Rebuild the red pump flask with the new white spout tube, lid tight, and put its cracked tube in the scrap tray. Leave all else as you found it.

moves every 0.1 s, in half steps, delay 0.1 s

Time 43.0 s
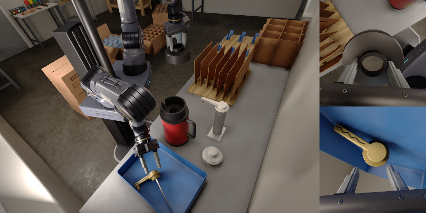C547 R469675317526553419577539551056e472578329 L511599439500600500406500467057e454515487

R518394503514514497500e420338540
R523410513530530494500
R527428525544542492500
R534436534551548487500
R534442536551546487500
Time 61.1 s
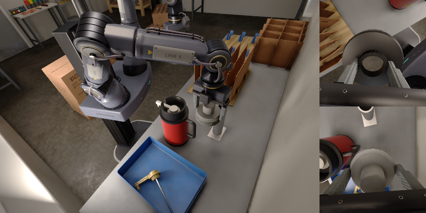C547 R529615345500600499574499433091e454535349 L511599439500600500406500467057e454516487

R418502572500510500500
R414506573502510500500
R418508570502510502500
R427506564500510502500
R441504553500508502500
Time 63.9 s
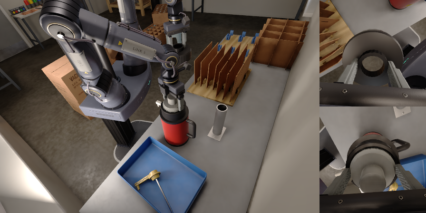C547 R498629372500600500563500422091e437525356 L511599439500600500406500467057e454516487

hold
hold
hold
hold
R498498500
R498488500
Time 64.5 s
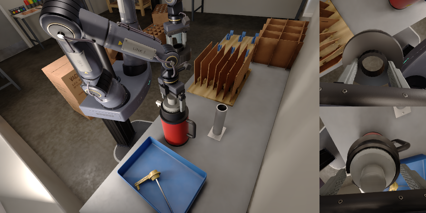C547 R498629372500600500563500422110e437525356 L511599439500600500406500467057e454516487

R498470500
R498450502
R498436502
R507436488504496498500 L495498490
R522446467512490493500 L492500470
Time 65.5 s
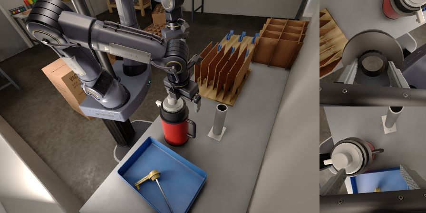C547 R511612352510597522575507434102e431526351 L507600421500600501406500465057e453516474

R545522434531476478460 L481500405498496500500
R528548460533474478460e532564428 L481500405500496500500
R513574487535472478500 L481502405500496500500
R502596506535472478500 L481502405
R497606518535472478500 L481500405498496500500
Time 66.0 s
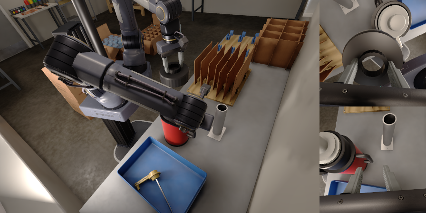C547 R520624340518582554590508457040e441541334 L502601394500600501408500462057e453522454

R491602524533474478500 L483500415
R491594522531476480500 L486500427498498500500
R493576516525482485500 L487500445500498500500
R495554512517486489500 L490500460
R494532508510492493500 L495498478
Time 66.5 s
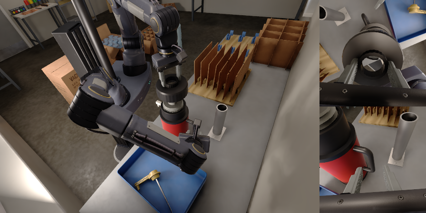C547 R518650344516559579598501479040e447570317 L498601373500600501409500460057e454531437

R496512506 L498498492
L498498502
R498498502500500500500
R498498502
hold
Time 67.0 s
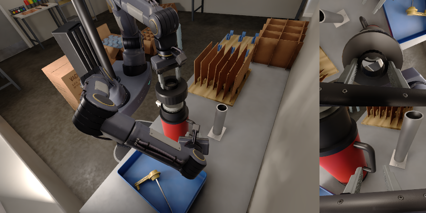C547 R518652344516557580598500481040e448572316 L498601372500600500409500460057e454532436

hold
hold
L498498506
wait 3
R501506512 L500512502
R503514522 L500526502
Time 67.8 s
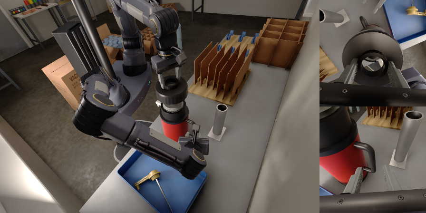C547 R518652344516557580598500481040e448572316 L498601372500600500409500460057e454532436

R504520530 L498538504
R504522536 L498544504498498498500
R504522540500498500500 L498548502
R506522538 L498546502
R506522534 L498542502
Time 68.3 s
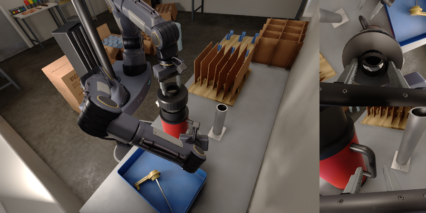C547 R520658353515557581598500482040e451575316 L498613372500600500409500459057e454534434

R504520530 L498538504
R501512522 L498526502e497510484
R501508518 L498518504e493510484
L498508502e495508488
hold
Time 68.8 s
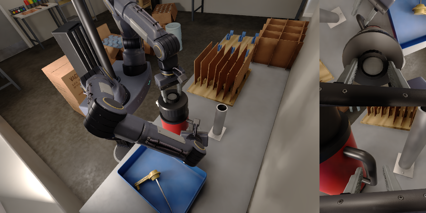C547 R521662359515557581598500482040e453577316 L498621372501600500409501459058e453536431

R500498502 L500502504500500502500
R500498502500500500460
hold
hold
hold
hold
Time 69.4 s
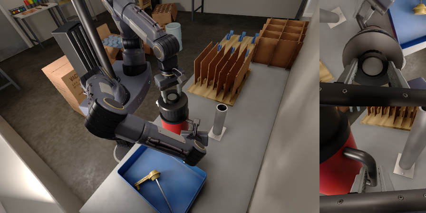C547 R521662359515557581598500482016e453577316 L498621372501600500409501459057e453536431

hold
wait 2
L500502504500526502500
L500502504500554502500
L500502504500580500500
L500502504500598500500
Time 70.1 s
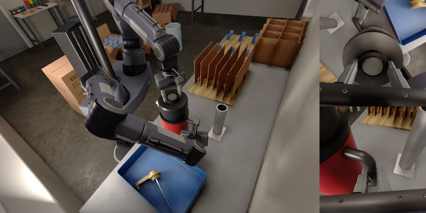C547 R521662359515557581598500482016e453577316 L498621372500600500401500483057e456535433

L500502504500608500500
L500502504500610500500
L500502504500608500500
L500502504500608500500
L500502504502610500500
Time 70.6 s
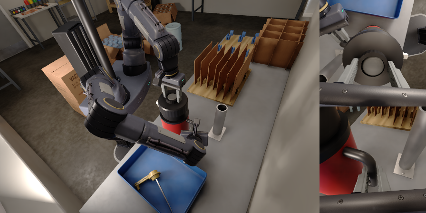C547 R521662359515557581598500482016e453577316 L498621372500600500431501572057e464533437

L500502504502610500500
L500502504500608500500
L500502504502612500500
L500502504502608500500
L500502504502608500500
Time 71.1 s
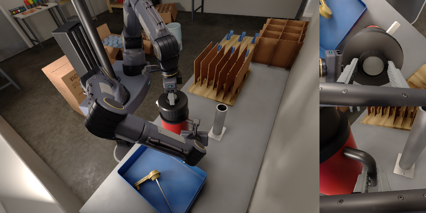C547 R521662359515557581598500482016e453577316 L498621372500600500524500597057e473534441

L500502504502608500500
L500502504500608500500
L500502504500608500500
L500502504500610500500
L500500504500608500500
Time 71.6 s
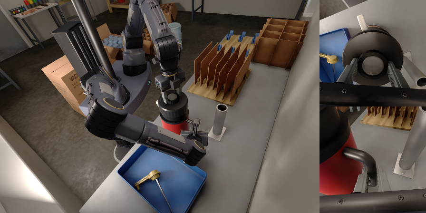C547 R521662359515557581598500482016e453577316 L498621372500600500594500533057e481536444

L500500504500610500500
L500500504500608498500
L500500504500612498500
L500500504500610498500
L500500504500606500500
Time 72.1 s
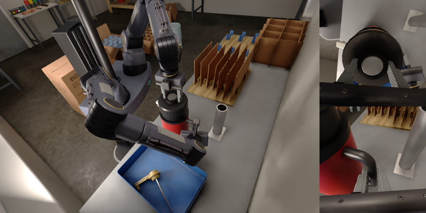C547 R521662359515557581598500482016e453577316 L498621372500600500584500445057e488538446

L500500504500608500500
L500500504500610500500
L500500504500608500500
L500500504500608500500
L500500504500608500500
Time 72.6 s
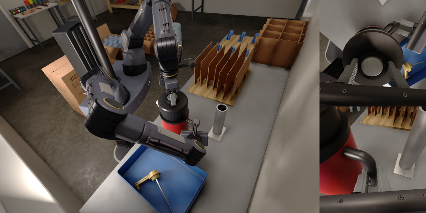C547 R521662359515557581598500482016e453577316 L498622372500600500500500400057e495542448

L500498504500606500500
L500500504500606500500
L500500504500604500500
L500498504500590500500
L500498504500572500500
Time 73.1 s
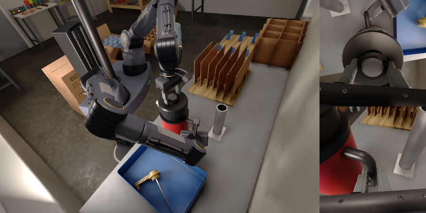C547 R521662359515557581598500482016e453577316 L498622372500600500416500445057e501547449

L500498504500550500500
L498500502500532500513
L498500502500516500500
L500498502500508500500
L500498504
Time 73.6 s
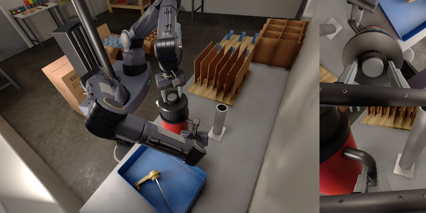C547 R521662359515557581598500482016e453577316 L498622372500600500401500485059e503550449

hold
hold
hold
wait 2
L498498502500472500500
L498498502500440500500
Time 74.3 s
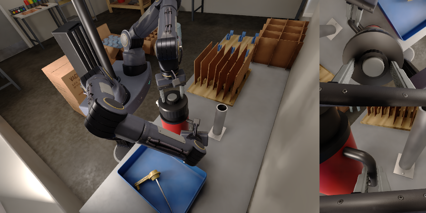C547 R521662359515557581598500482016e453577316 L498622372500600500401500484070e503550450

L498496502500414498500
L498496502500400498500
L498498502500394500500
L498498502498394500500
L498498504498392500500
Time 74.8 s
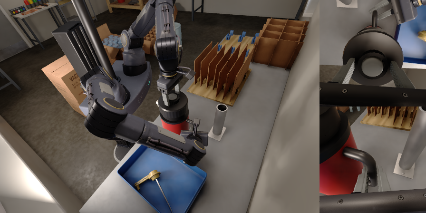C547 R521662359515557581598500482016e453577316 L498622372500600500447500415070e498545449

L498498504500392500500
L500498502500392500500
L500498502500394500500
L498498502500392500500
L498498502500392500500
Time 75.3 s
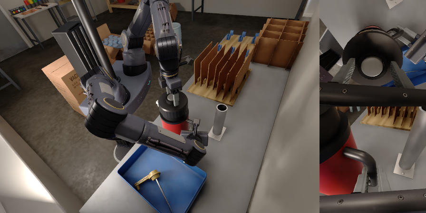C547 R521662359515557581598500482016e453577316 L498621372500600500542500409070e492540447

L498498502500392500500
L498498504500392500500
L498500504500394500500
L498500502500394500500
L498498502500394500500
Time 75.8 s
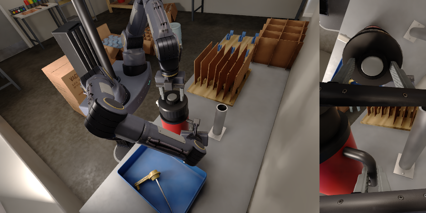C547 R521662359515557581598500482016e453577316 L498622372500600500600500496070e483536444

L500498504500392498500
L500498504500390498500
L498498502500394500500
L498498502498392500500
L498498502498394500500
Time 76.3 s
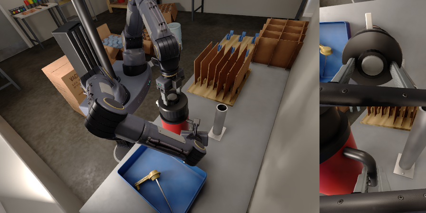C547 R521662359515557581598500482016e453577316 L498622372500600500558500582070e475534442

L498498502500394500500
L498500502500394500500
L498500504500394500500
L498498504500392500500
L498498502500394500500
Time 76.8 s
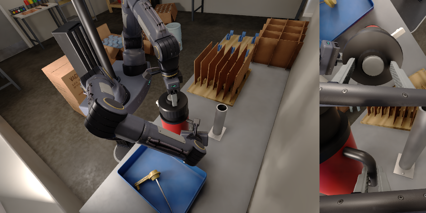C547 R521662359515557581598500482016e453577316 L498622372500600500473500596070e468533439

L498498502500392500500
L500498504500394500500
L500498502498394498500
L498500502500392498500
L498500502500394500500
